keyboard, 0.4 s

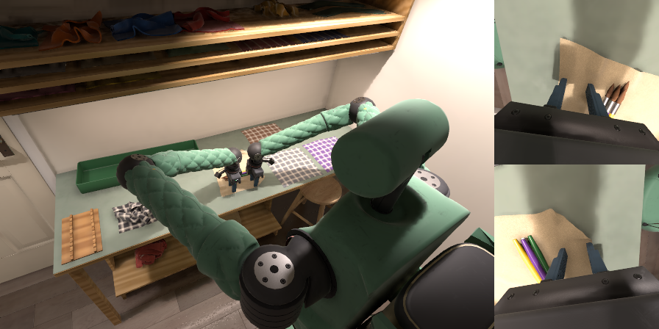R 80 1032 990, 0 100 0, 39 0 -92, 38. L -34 1032 946, -1 100 0, -40 0 92, 37. Base. Camera 1045, 3 68 74, 100 -4 0

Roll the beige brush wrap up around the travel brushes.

R> a1 w3 x8 L> w3 l1 x7
